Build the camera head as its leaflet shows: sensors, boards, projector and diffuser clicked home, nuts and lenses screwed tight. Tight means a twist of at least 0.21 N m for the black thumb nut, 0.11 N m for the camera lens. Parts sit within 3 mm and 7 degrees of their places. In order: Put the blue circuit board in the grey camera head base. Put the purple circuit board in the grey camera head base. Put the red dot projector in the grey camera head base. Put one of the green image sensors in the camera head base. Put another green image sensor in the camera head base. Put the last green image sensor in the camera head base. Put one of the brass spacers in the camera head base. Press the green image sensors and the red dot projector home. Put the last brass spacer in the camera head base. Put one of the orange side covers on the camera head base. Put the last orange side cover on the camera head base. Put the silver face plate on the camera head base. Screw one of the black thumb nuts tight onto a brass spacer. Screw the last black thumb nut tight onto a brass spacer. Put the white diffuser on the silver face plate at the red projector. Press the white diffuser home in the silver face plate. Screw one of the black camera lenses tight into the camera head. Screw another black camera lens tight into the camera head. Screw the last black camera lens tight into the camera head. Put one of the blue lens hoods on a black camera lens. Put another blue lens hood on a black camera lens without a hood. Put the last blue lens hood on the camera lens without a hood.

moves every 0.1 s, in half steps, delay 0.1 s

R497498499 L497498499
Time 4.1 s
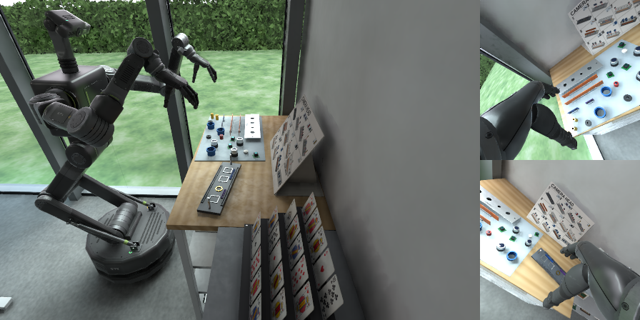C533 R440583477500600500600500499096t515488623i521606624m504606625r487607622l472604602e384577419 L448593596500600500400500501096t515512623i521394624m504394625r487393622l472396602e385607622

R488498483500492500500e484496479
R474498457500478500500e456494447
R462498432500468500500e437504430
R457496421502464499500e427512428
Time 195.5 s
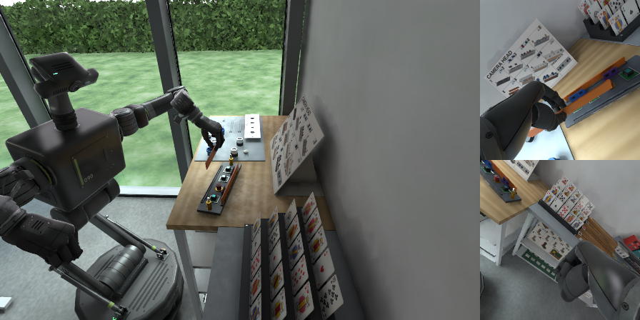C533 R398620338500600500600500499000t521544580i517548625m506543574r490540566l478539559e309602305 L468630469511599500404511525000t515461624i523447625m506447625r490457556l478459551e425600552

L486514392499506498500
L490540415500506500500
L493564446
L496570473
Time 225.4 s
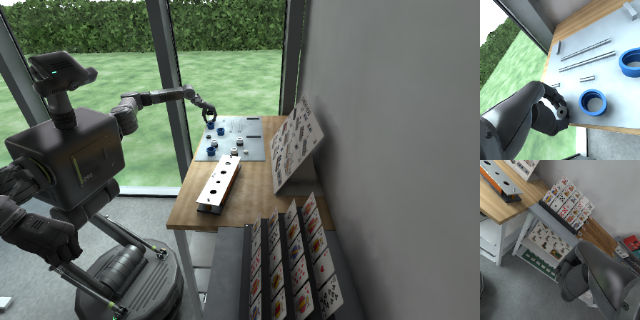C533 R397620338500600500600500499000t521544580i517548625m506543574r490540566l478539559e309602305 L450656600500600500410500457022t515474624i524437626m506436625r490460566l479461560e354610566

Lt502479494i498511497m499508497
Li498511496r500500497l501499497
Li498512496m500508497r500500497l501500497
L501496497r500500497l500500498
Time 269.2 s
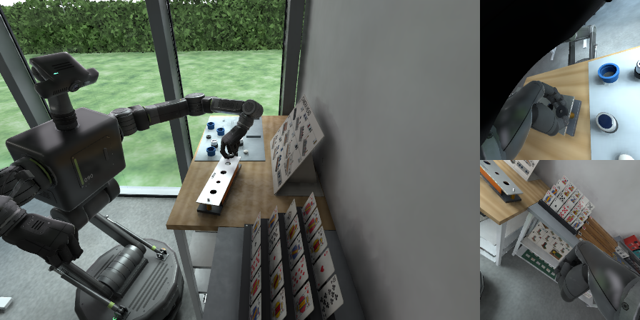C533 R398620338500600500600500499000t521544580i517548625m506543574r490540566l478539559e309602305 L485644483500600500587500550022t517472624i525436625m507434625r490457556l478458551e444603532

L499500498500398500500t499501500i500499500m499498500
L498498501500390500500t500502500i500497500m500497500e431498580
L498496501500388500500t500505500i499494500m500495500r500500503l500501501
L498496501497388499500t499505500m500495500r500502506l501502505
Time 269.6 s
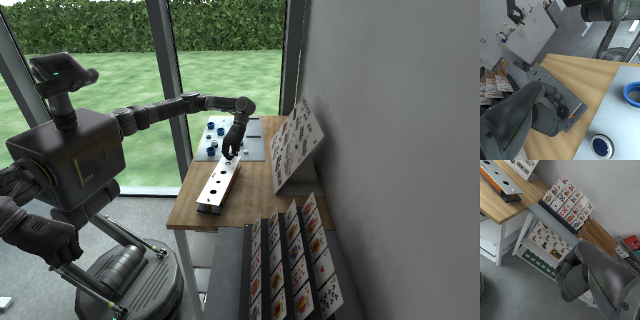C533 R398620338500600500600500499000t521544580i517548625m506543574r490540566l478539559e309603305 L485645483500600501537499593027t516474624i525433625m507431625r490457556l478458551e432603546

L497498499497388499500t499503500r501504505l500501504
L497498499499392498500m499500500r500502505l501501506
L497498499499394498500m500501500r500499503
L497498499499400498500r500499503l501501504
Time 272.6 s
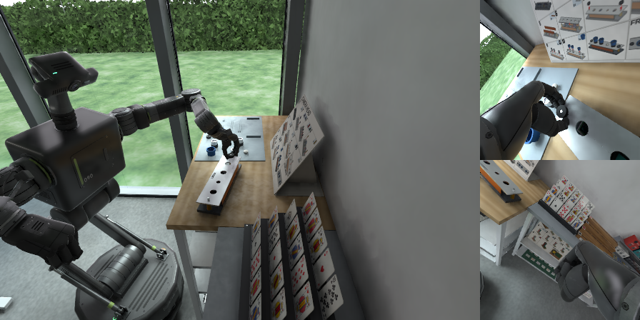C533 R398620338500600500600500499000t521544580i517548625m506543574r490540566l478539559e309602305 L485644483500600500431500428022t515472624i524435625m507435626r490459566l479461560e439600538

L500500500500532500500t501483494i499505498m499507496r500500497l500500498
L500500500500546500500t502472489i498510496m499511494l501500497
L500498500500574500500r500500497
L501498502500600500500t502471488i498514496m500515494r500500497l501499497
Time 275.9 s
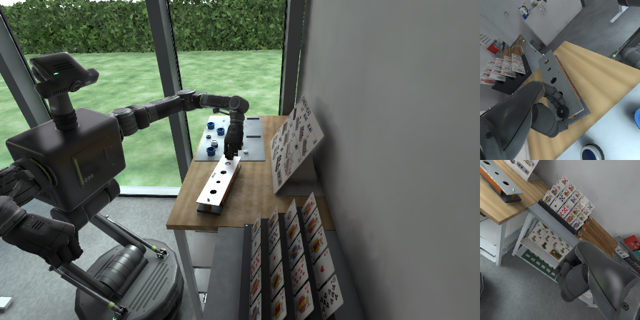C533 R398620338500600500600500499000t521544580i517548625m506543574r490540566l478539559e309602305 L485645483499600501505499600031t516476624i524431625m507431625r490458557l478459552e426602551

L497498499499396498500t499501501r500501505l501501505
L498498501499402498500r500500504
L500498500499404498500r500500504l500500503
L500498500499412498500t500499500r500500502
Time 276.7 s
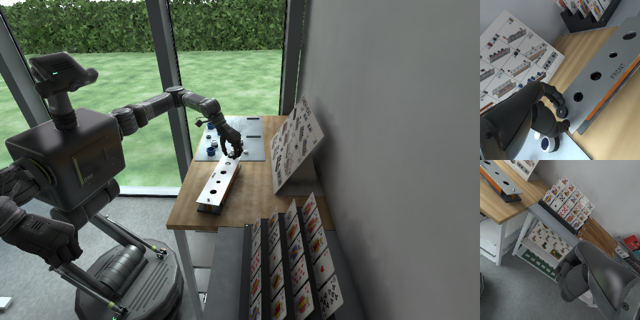C533 R398620338500600500600500499000t521544580i517548625m506543574r490540566l478539559e309602305 L485645483500600500416500554034t515478624i524429625m507429625r490460566l478461560e416602558

L500498500t500499500i500499500
L500498500500502500500t500494500i500505500m500506500
L500498500500506500500t500489500i500511500m500511500
L500500500500512500500t500494499i499502500m500502500r500500499
L500500500500516500500t502484495i499505498m499506497r500500497l501500498
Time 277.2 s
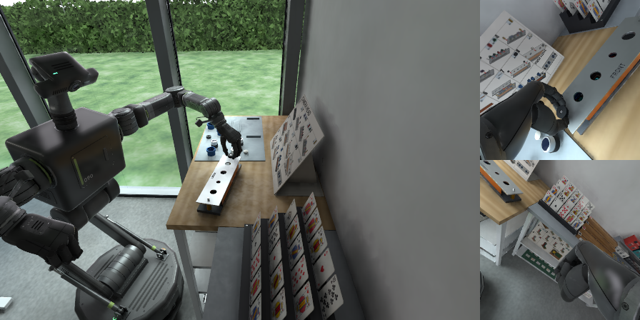C533 R397620338500600500600500499000t521544580i517548625m506543574r490540566l478539559e309602305 L485644483500600500418500557023t515472625i524435625m507434626r490460566l478461560e416602558

L500500500500526500500t503471489i498510496m499512494
L500498500500538500500t503467485i498515495m499515493r500500497l501500497
L502498499501558502500t502468486r500500497
L501498497501578502500t502468486i498516495m500516493r500500497l501500498
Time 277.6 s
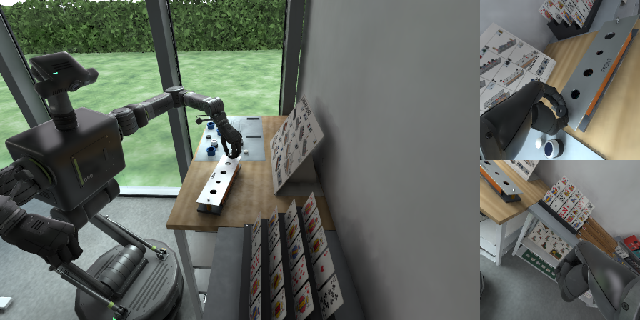C533 R397620338500600500600500499000t521544580i517548625m506543574r490540566l478539559e309602305 L485645483500600501435499576019t516469623i523435624m505435624r490460562l479461557e417602558

L501498497498592501500r500500497l501500498e533494481
L501498497498602501500l500500498
L501498497500608500500r500499497l500500498
L501498497500612500500
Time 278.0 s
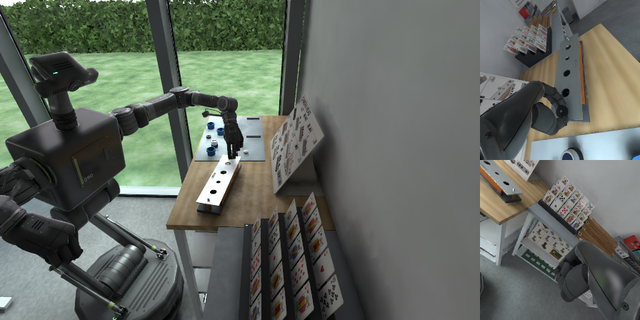C533 R398620338500600500600500499000t521544580i517548625m506543574r490540566l478539559e309602305 L485645483500600501497499600019t515469624i524436624m506435624r490460559l479460554e426602551

L498498496498608501500t502469486i498514495m499515494r500499498l500499498
L498498496498592501500
L498498496500574500500t502470487m499513495r500499498e550494446
L497498497502564499500
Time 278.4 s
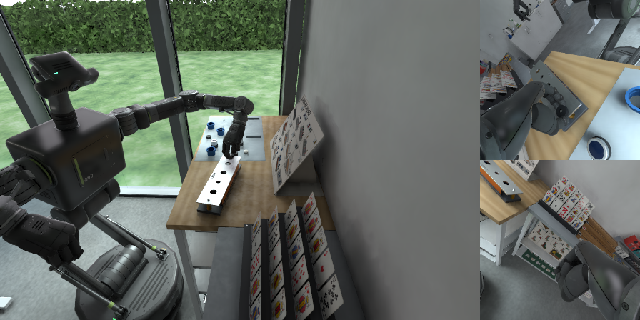C533 R398620338500600500600500499000t521544580i517548625m506543574r490540566l478539559e309602305 L485645483500600499557501582019t517470624i524436624m506436624r490459557l479460552e437602540

L497498497502564499500t500470488r499499499l500499499
L497498497503564501500t498470488i497513496r499499499
L497498497503556501500t496471488l500499499
L497498497500534500500m501511495
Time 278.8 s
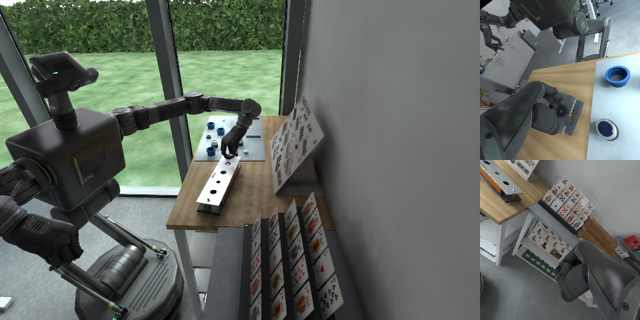C533 R398620338500600500600500499000t521544580i517548625m506543574r490540566l478539559e309602305 L485645483500600500585500552018t520469624i523436625m505437624r490457556l478458551e444602531

L497498497500514500500t494471488
Lt493471488
hold
Lt497475490i499512496m500509496
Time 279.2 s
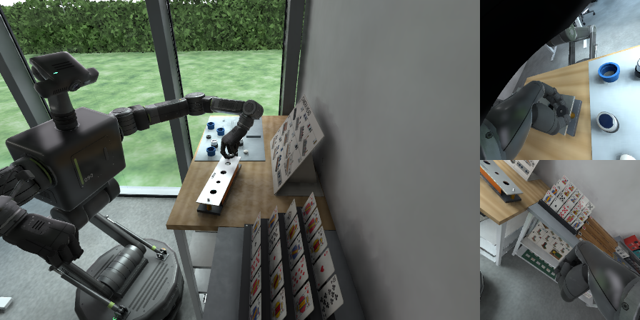C533 R398620338500600500600500499000t521544580i517548625m506543574r490540566l478539559e309602305 L485645483500600499588501547018t521470624i524436625m506437624r490457555l478458551e445602530

L497498499502498499500t496488497i499505499m500504499
L497498499502494499500t499500500i499500500m500499500
L497498499502470499500t499501500i499499500
L497498499502438499500t499501500i500498500m500498500e468498545
L498498501500418500500t499501500i500498500m500498500
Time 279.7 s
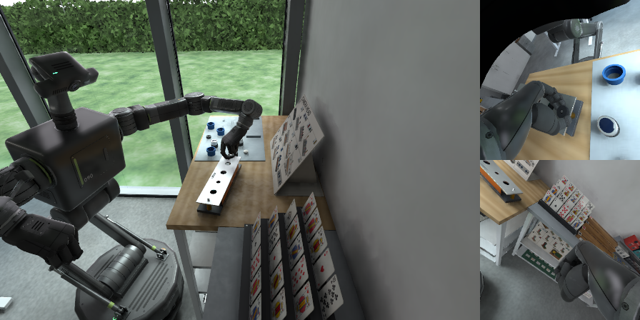C533 R398620338500600500600500499000t521544580i517548625m506543574r490540566l478539559e309602305 L485645482500600500577500564024t521473624i523434625m506435624r490457555l478458551e442602534

L497498503500412500500t500502499i500496500m500496500
L496498502500410500500t498505499i500496500m500495500r500501504l501502504
L496498502500410500500t496505500m500496501l500501503
L498498501497436499500t496503501m501497501r500502507l501502505e454496543
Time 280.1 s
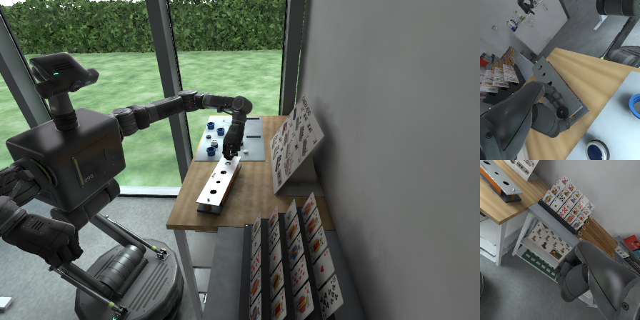C533 R398620338500600500600500499000t521544580i517548625m506543574r490540566l478539559e309602305 L485645483499600501526499597033t518478624i523430625m506430625r490458559l478460554e431603546

L498498501497470499500r500501503l500500503
L500498500t499499500r500500502l500500503
L500500500500498500500t499499500r500500502l500500502
Lr500501503
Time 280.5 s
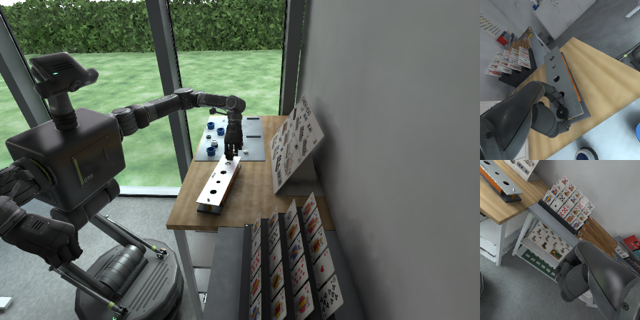C533 R398620338500600500600500499000t521544580i517548625m506543574r490540566l478539559e309602305 L485645482500600500513500599034t516478625i523429625m507429625r490459563l478460557e428602549

Lr500501503l501500501
L498498501500502500500t500496500i501502500m500504500r500500502l501501502
L500498500500506500500t500490500i501508500m500509500
L500498500500510500500t500497499i500500501m500501499
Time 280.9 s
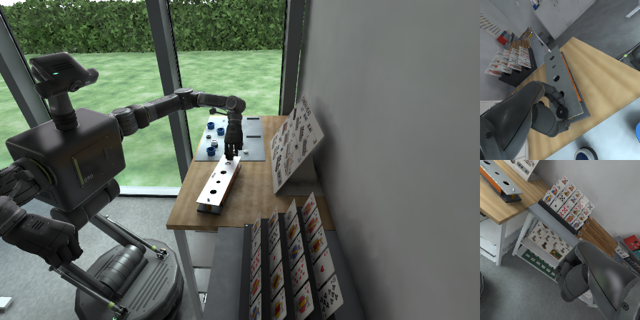C533 R398620338500600500600500499000t521544580i517548625m506543574r490540566l478539559e309602305 L485645483500600500514500599026t515474625i524432625m507433625r490460566l479461560e429602549

L500498500500514500500t501487497i499505499m499505498r500500499l500500499
L499498498500522500500t502476492i498510497m499510496r500500497l501500497
L499498498500534500500t503465485i498517494m499516494
L498496496500546500500i498515495r500500497l501499497
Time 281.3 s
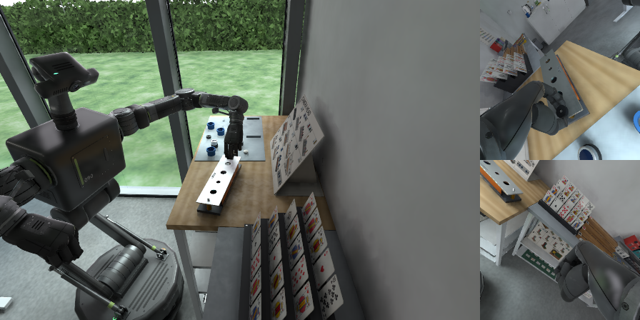C533 R398620338500600500600500499000t521544580i517548625m506543574r490540566l478539559e309602305 L485645483500600500528500596019t517470624i523435625m505436624r490460563l479461557e432602546

L498496496500556500500t501466485i498516495m500515494r500500497
L497496497500564500500l500500498
L497496497500568500500t497467485i498517494r500500497l500500498e541494450
L497498497500568500500t495469486i498515494m500513494l500500498
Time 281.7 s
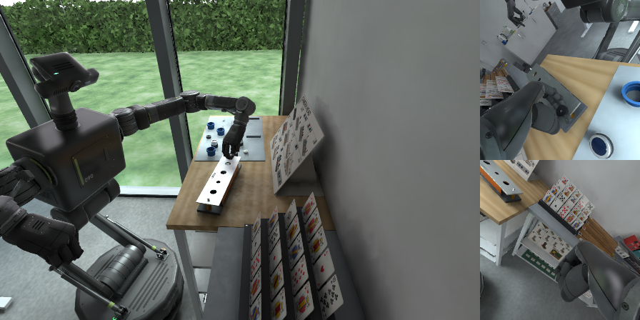C533 R398620338500600500600500499000t521544580i517548625m506543574r490540566l478539559e309602305 L485645483500600500564500577017t523468624i523436625m505437624r490460560l479461555e439602538

L497496497500568500500t493471487i498514495m500512495r500499497l500499498
L497496499500560500500t491472488m501511495l500499498
L497496499502538499500t490473489i499513496r500499498
Lt488473489m501510496r500499499l500499499
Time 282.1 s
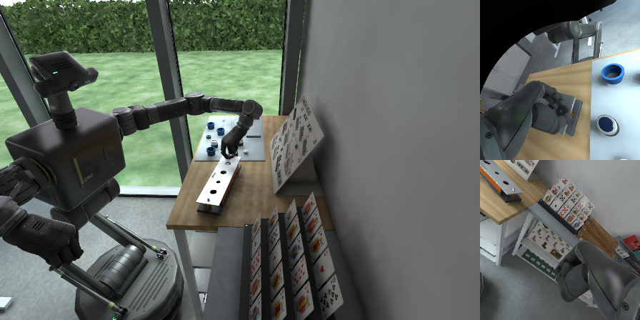C533 R398620338500600500600500499000t521544580i517548625m506543574r490540566l478539559e309602305 L485645483500600500588500548017t524468624i523436625m505438624r490459557l478459552e444602530

Lt487473489l500499499
Lt486474489i498512496m500509496r500499499
Lt492476491i498510497
Lt495489497i499505499m501504499
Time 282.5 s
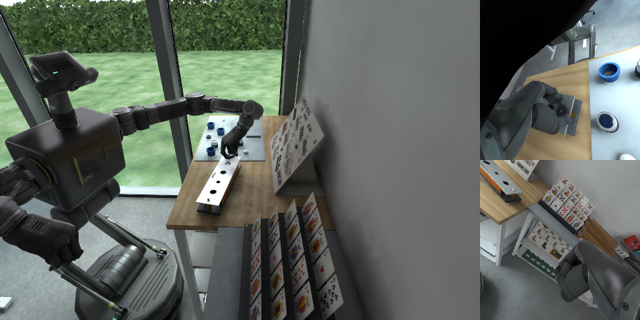C533 R398620338500600500600500499000t521544580i517548625m506543574r490540566l478539559e309602305 L485645483500600500588500547018t520469624i523435625m505438624r490458556l478458551e445602530

Lt504500500i501500500m501500500r500501501
Lt503500500i501500500m500499500
Lt502500500i500499500m500498500
Lt500500499i500498500m500497500
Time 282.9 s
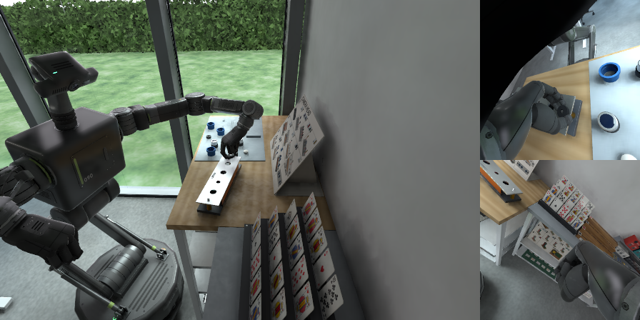C533 R398620338500600500600500499000t521544580i517548625m506543574r490540566l478539559e309602305 L485645482500600500588500547022t523472625i524434625m505436624r490459557l478458551e445602530

Lt500502499i500496500m500496500
Lt496506499i500495500m500493500r500500502l500500503
Lt494506500i500497500m501495501r500499505l500501504
Lt494504501r500500505l501503504
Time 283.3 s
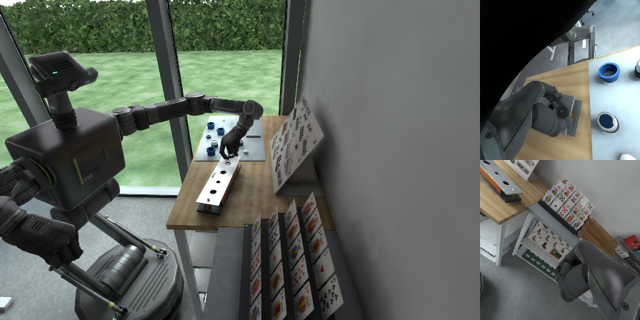C533 R398620338500600500600500499000t521544580i517548625m506543574r490540566l478539559e309602305 L485645483500600500589500547033t520477624i524429625m506430625r490459559l478459554e445602530

Lt496501500l501502504
Lr499500502l501501504
Lt498499500r499500502
Li500499500r500500502
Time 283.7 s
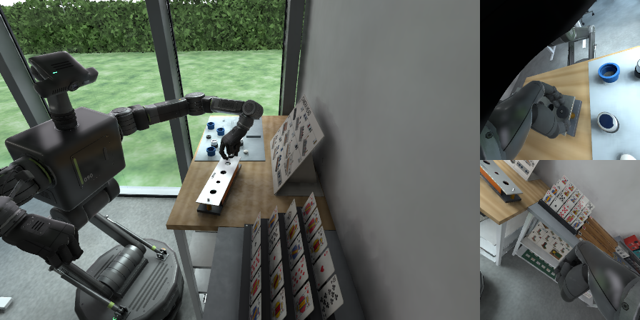C533 R398620338500600500600500499000t521544580i517548625m506543574r490540566l478539559e309602305 L485645483500600500589500547034t516478624i524429625m506429625r490459564l479461559e445602530

L498496501r500500502l500500501
L496478502
L495452504500496500500r500501501
L488446521500486500500e486478522
L478460543500472500500e462484552
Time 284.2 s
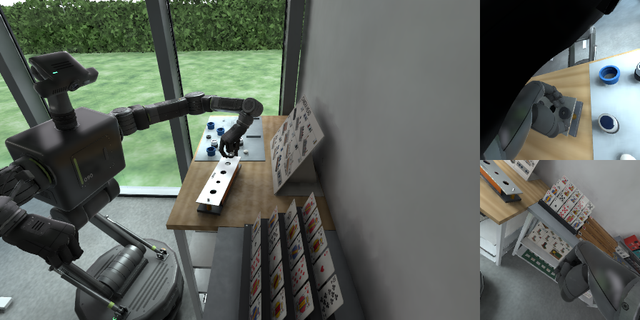C533 R398620338500600500600500499000t521544580i517548625m506543574r490540566l478539559e309602305 L485639483500600500588500548034t515477624i524428625m506429625r490460566l479461559e444599531

L470476560500464500500
L466486566498460501500
L468490565498460501500
L467500563500460500500
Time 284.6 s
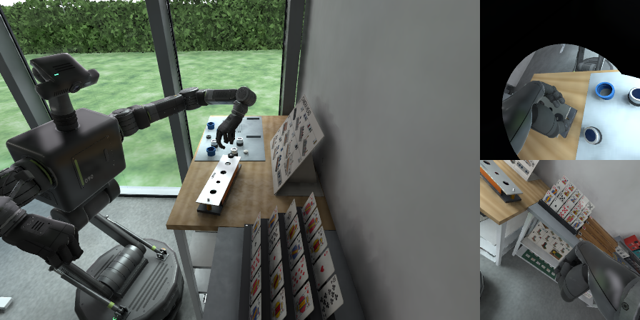C533 R398620338500600500600500499000t521544580i517548625m506543574r490540566l478539559e309603305 L479635495500600500573500568034t515477624i524428625m506429625r490460566l479461559e433599545

L466504561500460500500
L466506561500460500500
L469506562500460500500
L469506562500460500500
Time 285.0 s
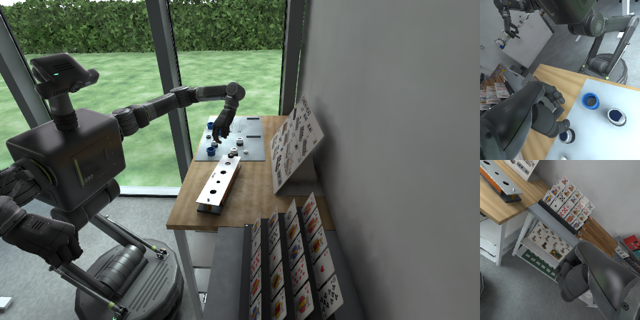C533 R398620338500600500600500499000t521544580i517548625m506543574r490540566l478539559e309603305 L473636507500600500551500586034t515477624i524428625m506429625r490460566l479461559e418601557

L469506562500458500500
L467506563500458500500
L469508562500460500500
L469508562500460500500
